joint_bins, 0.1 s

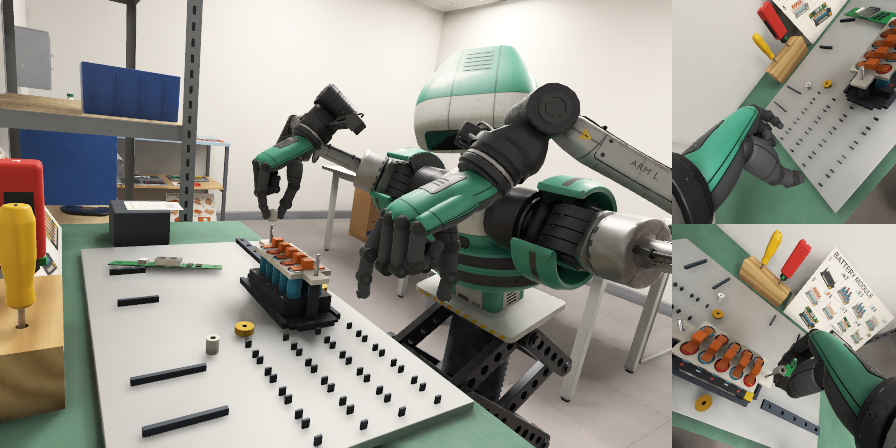R joints 126 44 -81 118 75 -93 73, 512 -81 144, 3 0 -100, 100 0 3, 3, tips 15 34 124, 17 59 126, 6 45 63, -10 43 56, -22 42 51. L joints 129 78 -84 117 93 -78 21, 511 270 146, 0 1 -100, -94 34 0, 53, tips 16 -1 125, 15 -93 125, 6 -43 74, -10 -41 66, -22 -39 59. Torso joints 123. Base. Camera 821 587 313, -54 -81 -24, -84 52 13

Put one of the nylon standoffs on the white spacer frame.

128 128 128 128 128 128 128 0 128 128 128 128 128 128 128 128 128 128 128 128 128 128 128 128 128 128 128 128 128 128 142 128 128 128 128 128 128 128 128 128 128 128 128 128 128 128 128 128 128 128
